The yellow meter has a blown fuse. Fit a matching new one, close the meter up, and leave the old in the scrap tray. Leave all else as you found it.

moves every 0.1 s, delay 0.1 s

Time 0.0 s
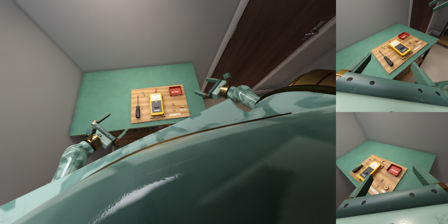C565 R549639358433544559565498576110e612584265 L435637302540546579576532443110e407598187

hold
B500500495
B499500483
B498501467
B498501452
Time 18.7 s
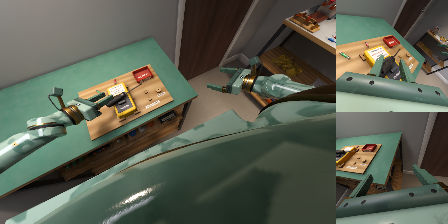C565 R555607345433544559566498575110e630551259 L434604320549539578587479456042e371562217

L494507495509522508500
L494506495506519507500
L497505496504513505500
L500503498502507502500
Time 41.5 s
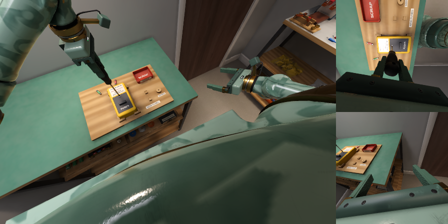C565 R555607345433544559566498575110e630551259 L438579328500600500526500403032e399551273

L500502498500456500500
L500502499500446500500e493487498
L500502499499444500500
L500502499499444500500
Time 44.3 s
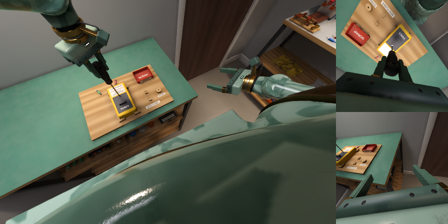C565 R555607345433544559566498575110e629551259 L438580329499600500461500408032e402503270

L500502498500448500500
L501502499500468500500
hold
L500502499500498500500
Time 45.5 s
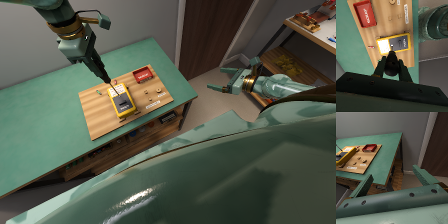C565 R555606345433544559566498575110e629550259 L438577328500600500497500400032e404500269

L500500500499555500500
L501500500499556500500
L501500500500555499500
L501500500500555499500
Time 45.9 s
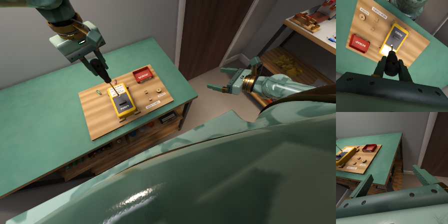C565 R555606345433544559566498575110e630550259 L438577329500600500424500436032e399509270

L501500500500555500500
L501500499500555500500
L501499499500555500500
L501499499500555500500
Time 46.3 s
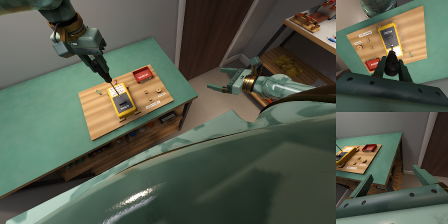C566 R555606345433544559566498575110e630550259 L439577329500600500401500515032e396518270

L500500499500556500500
L501500499500555500500
L501500499500554500500
L500500499500555500500
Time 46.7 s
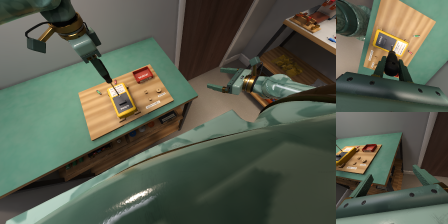C565 R555606345433544559566498575110e630550259 L439577328500600500446500584032e395526271

L500500498500555500500
L500500498500556500500
L500500499500556500500
L500499499500555500500
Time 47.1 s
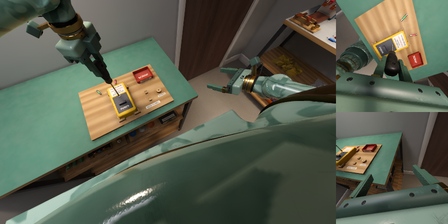C565 R555606345433544559566498575110e630550259 L439577328500600500527500596032e395533272

L500499499500555500500e504521501
L500500499500556500500
L499500499500556500500
L499500499500555500500e503512501
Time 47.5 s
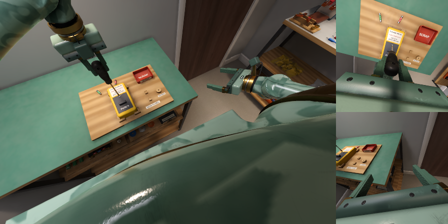C565 R555607345433544559566498575110e629551259 L439578328500600500590500544032e396542273

L499500500500555500500e501505500
L499499500500555500500e500501500
L500499500500555500500e500501500
L500500500500555499500e502505501
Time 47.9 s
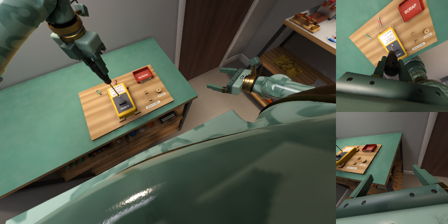C565 R555607345433544559566498575110e630551259 L438578328500600500592500462032e397545273

L500499501500556499500
L500499500500551500500
L500500500500531500500
L499500500500511500500
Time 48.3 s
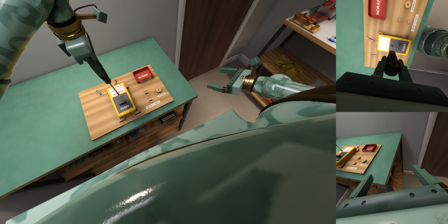C565 R555607345433544559566498575110e630551259 L438577328500600500535500406032e399549273

hold
L500499499500500501500
hold
L501499500500500500500
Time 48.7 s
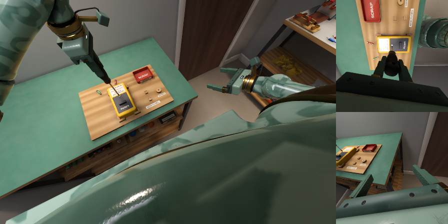C565 R555607345433544559566498575110e630551259 L438578328500600500526500403032e399550273

L500500500
L500502500
L500504500500500499500
L500505500
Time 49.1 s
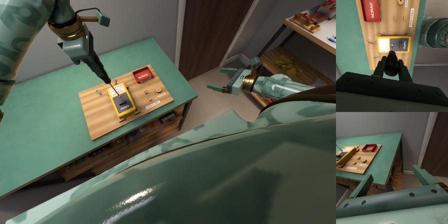C565 R555607345433544559566498575110e630551259 L438578328500600500526500403032e399550273

L500506500500496500500
L501504499500477500500
L501502499500456500500
L500502499499446500500
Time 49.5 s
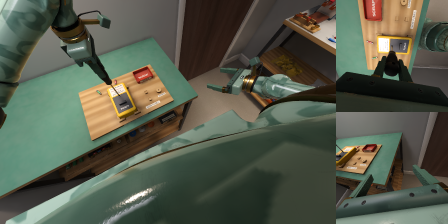C565 R555607345433544559566498575110e629551260 L438580329500600501540500408032e399551273

L500502499499445500500e494485498
L501502498499444500500
L501502498499444500500
L501502499499444499500
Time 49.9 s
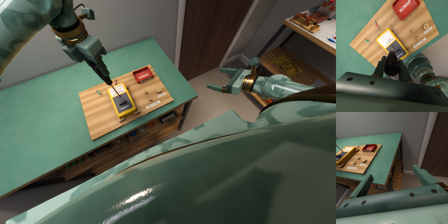C565 R555607345433544559566498575110e629551260 L438580329500600501594500467032e396543272

L501502499499444499500
L501502499499443499500
L502502499499443499500
L502502500499444500500
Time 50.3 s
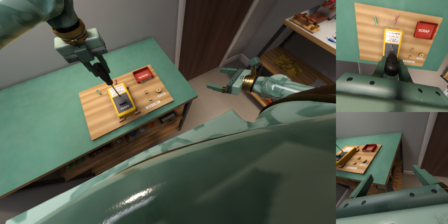C565 R555607345433544559566498575110e629551260 L439580328500600501587499549032e394535272

L501502500499445499500
L500502500499444499500
L500502500499443499500
L500502500499444500500
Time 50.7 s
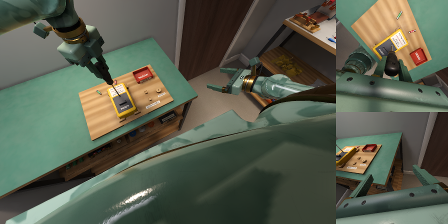C565 R555607345433544559566498575110e629551260 L439580329500600501521499598032e394527271

L500502500499444500500
L500502500499444500500
L500502499499445500500
L500502499499444499500
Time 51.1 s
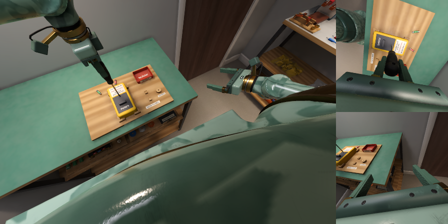C565 R555607345433544559566498575110e629551260 L439580329500600501441499580032e396519271

L500502499499444499500
L500502499499444499500
L500502499499443499500
L500502499499443499500
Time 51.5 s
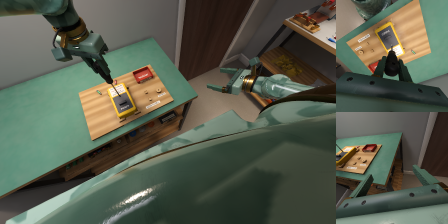C565 R555607345433544559566498575110e629551260 L439580329500600501400500510032e398511271

L500502499499444499500
L500502499499443499500e508488500
L500502499500444499500e502497500
L500502498500444499500e498502500
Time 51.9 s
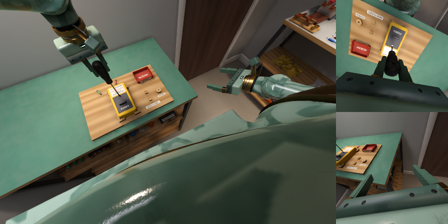C565 R555607345433544559566498575110e629551260 L438580329500600500428500431032e402504270

L500502498500444499500e500498499
L501502499500445499500
L501502499500448499500
L501502499500468500500
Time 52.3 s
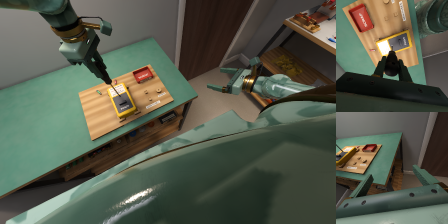C565 R555606345433544559566498575110e630551260 L438580329500600500504500400032e404501270

L500502499500488500500
hold
hold
L500497499
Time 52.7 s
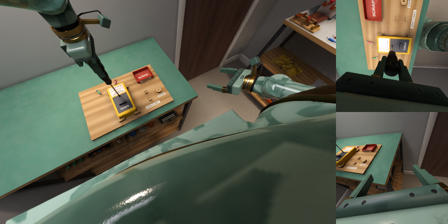C565 R555607345433544559566498575110e629551259 L438580329500600500532500405031e406498270

L500492499499504499500
L500492500499524499500
L500496500500544500500
L500499501501553500500
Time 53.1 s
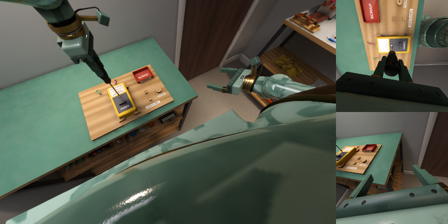C565 R555606345433544559566498575110e629551259 L438577328501600499517499401032e405499269

L501500501500555500500
L501500500500555499500
L501500500500555499500
L500500499500555500500
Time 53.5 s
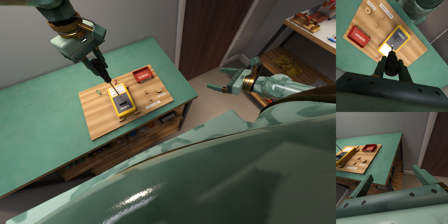C566 R555607345433544559566498575110e630550259 L439577329501600500439500421032e399508270

L501499499500555500500
L501499500500555500500
L500500500501554500500
L500500499500555499500
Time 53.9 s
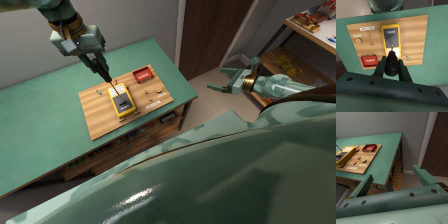C565 R555607345433544559566498575110e630551259 L439577329500600500400500494032e396516271

L501500499500556499500
L501500499500554500500
L500500498501555500500
L500499499501555500500
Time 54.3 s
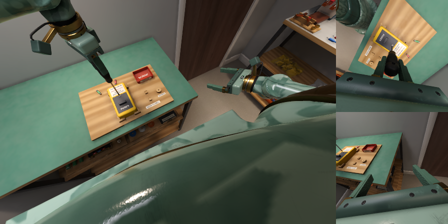C565 R555607345433544559566498575110e630550259 L439577329500600499429501571032e395524271

L500499499500555500500
L500500499500555500500
L500500499500555500500
L500500499500555500500
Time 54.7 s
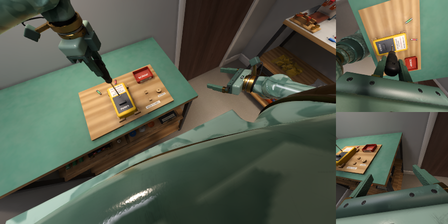C566 R555607345433544559566498575110e630551259 L439577328501600500506500600032e394532272

L500500499500556500500
L499500499500555500500
L500499499500556499500e505521501
L500499500500556499500
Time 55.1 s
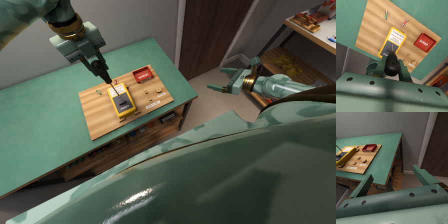C566 R555607345433544559566498575110e630550259 L439577328500600499578500562032e396539272

L499500500501554500500e503511501
L499500500501556500500e500504500
L499499500500555500500e500500500
L500499500500555499500e500499500
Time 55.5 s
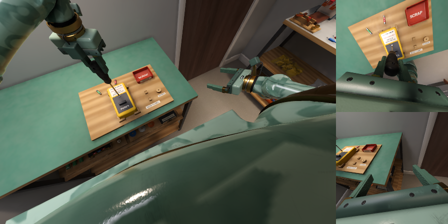C566 R555607345433544559566498575110e630551259 L438577328500600500598500481031e397545273

L500500500500554499500e500500500
L500500500500555500500
L500499500500552500500
L500499500500533500500
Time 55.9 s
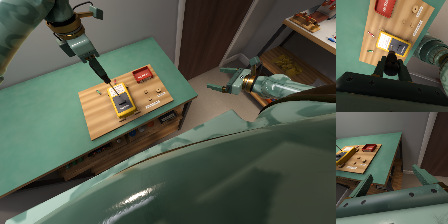C565 R555607345433544559566498575110e630551259 L438577328500600500552500415031e398546273

hold
hold
hold
L500502500
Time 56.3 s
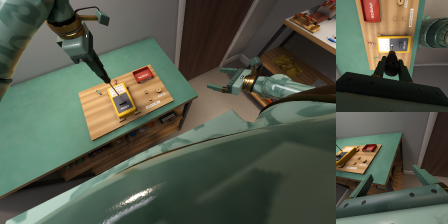C565 R555607345433544559566498575110e630551259 L438577329500600500526500403031e399548273

L500505500
L500506499
L501506499501497500500
L500504499500477500500
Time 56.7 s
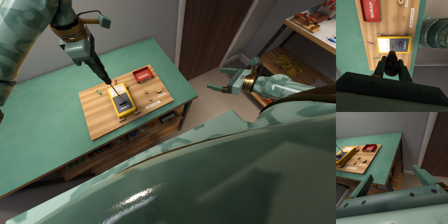C566 R555607345433544559566498575110e630551259 L438580329500600500527500404032e399550273

L500503499500456500500
L500503499499446500500
L500503499499444500500
L500503498499443500500
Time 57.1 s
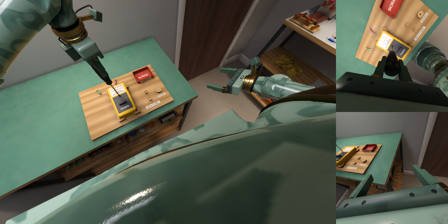C565 R555607345433544559566498575110e629551260 L438580329500600501579500439031e397546272

L500503498499444500500
L501503499499444500500
L501503499499444500500
L501503499499444500500
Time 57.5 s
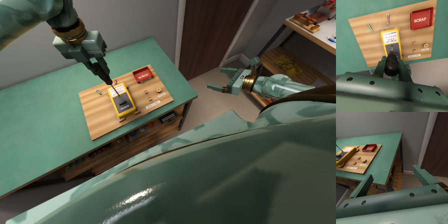C565 R555607345433544559566498575110e629551260 L438580328500600501598500519031e394537272

L501503499499443499500
L501503499499444499500
L501503499499443499500
L501503500499443500500
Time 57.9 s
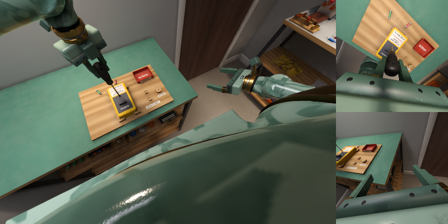C565 R555607345433544559566498575110e629551260 L439580328500600501551499586031e394529271

L501503500499443500500
L500503500499444500500
L500503500500444499500
L500503500500444499500
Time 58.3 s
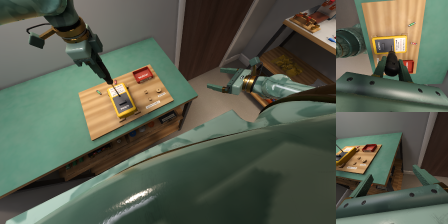C565 R555607345433544559566498575110e629551260 L439580329500600501469499595031e395520271

L500503500499444500500
L500503500499444500500
L500503499499443500500
L500503499500444499500
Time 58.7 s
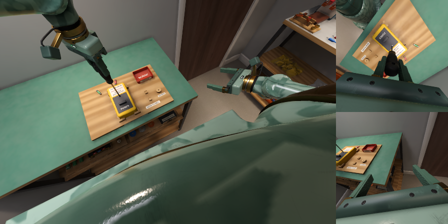C565 R555607345433544559566498575110e629551260 L439580329500600500408499540031e398513271

L500503499500443499500
L500503500499444499500
L500503500499443499500e508488500
L500503499500443500500e503497501
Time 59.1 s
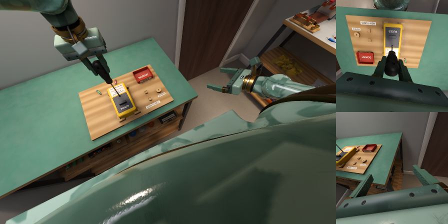C565 R555607345433544559566498575110e629551260 L438580329500600500409500457031e401505270

L500503499500444500500e500499499
L499503499500444499500e501497499
L500503499500443499500
L500503499500443500500
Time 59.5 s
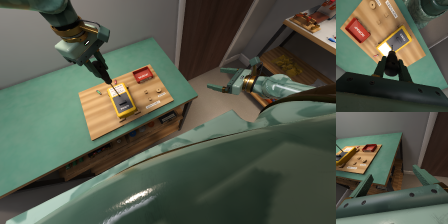C565 R555607345433544559566498575110e630551260 L438579329500600500472500404031e403503270

L500503499500448500500
L500503499500468500500
hold
hold
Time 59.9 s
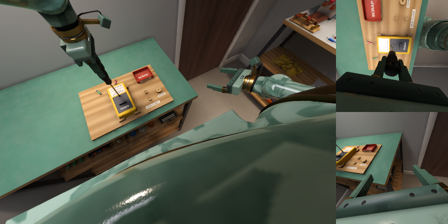C565 R555607345433544559566498575110e629551260 L438579329500600500531500405031e407497270

hold
L500497499
L500492499500503500500
L500492500500523500500
L500497500500544499500
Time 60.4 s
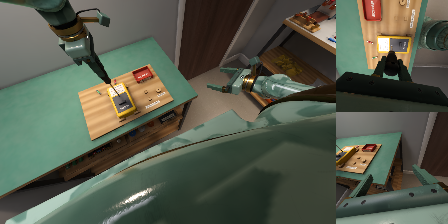C566 R555607345433544559566498575110e630551259 L438578328500600500530500405031e408496269

L500500501500553499500
L500500501500555500500
L500499500500555500500
L501499500500555500500
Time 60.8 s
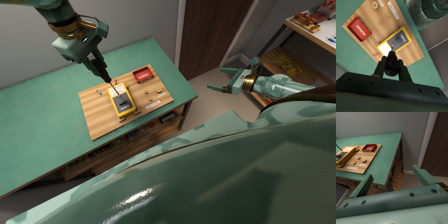C566 R555607345433544559566498575110e630551259 L439577329500600500456500410031e402504269

L501500500500555500500
L501500500500555500500
L500500499500554500500
L501500499500555500500
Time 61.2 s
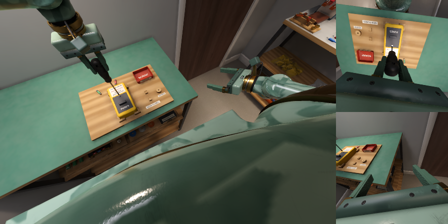C566 R555607345433544559566498575110e630551259 L439577329500600500404500473031e398512270

L501500499500556500500
L501500499500555500500
L500499499500555500500
L500499499500556500500
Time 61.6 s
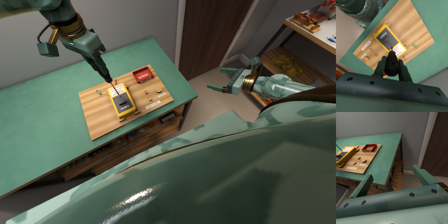C566 R555607345433544559566498575110e630551259 L439577329500600500416500554031e395521271

L500500499500555500500
L500500499500555500500
L500500499500555500500
L500500499500555500500
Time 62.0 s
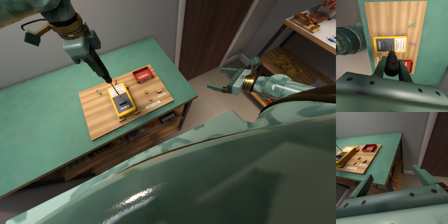C565 R555607345433544559566498575110e630551259 L439577328500600500485500599031e394529271

L500499499500555500500
L500499499500555500500
L500500499500555500500
L500500499500555500500
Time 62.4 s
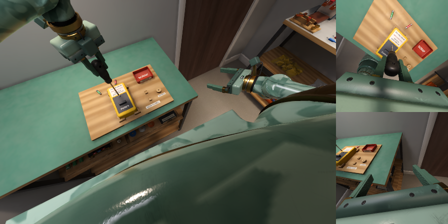C565 R555607345433544559566498575110e630551259 L439577328500600500564500577031e395536272

L500500500500555499500e505521502
L499500500500556499500
L499500500500555500500e503510500
L500499500500554500500e501501500
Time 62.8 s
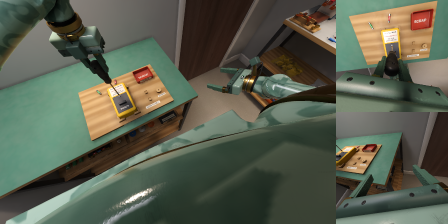C566 R555606345433544559566498575110e630550259 L438577328501600500600499502031e397544273

L500499500500555500500e500500500
L500500500500555500500e500501500
L500499500500555499500
L500499500500551499500
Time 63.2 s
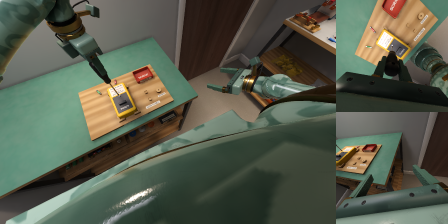C566 R555606345433544559566498575110e630550259 L438577328500600500569500427031e397545273

L500500500500532500500
hold
hold
L500499499500500500500
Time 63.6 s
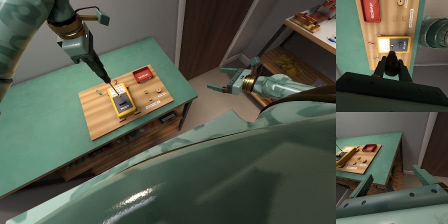C566 R555607345433544559566498575110e630550259 L438577329500600500526500403031e399549273

hold
L500501500
L500504500
L500506499
L500506499501496500500
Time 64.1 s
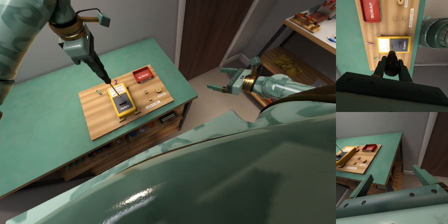C566 R555607345433544559566498575110e630550259 L438579329500600500525500403031e399549273

L500503499501477500500
L500502499500456500500
L500502499499446500500
L500502499499444500500
